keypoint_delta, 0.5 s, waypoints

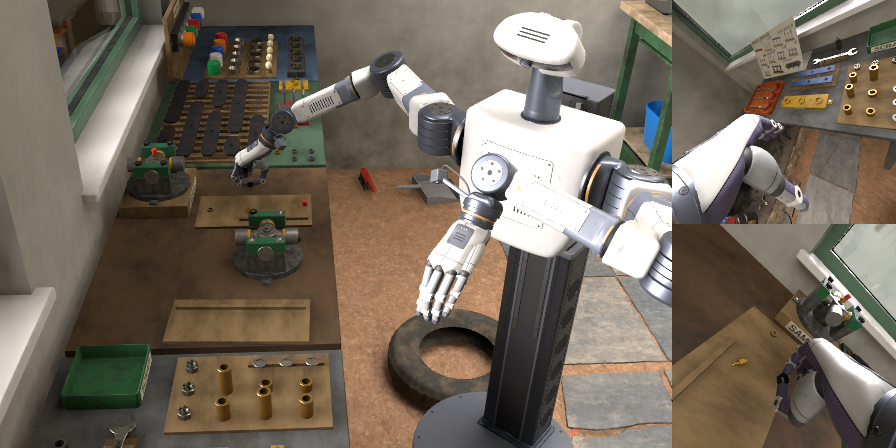R -237 1029 1871, 0 100 0, -99 0 -13, 5, tips 18 32 106, 18 60 108, 7 45 62, -10 42 56, -22 42 51. L 191 785 1042, 0 100 0, 66 0 75, 96, tips 15 12 123, 21 -106 124, 4 -106 125, -13 -107 122, -28 -104 102. Base. Camera 1085, 0 52 85, 100 -1 0

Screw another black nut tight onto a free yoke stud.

R520486455490501511510501490t501507496i501492496m500500500r500500500l500500500 L500500500 B500500500
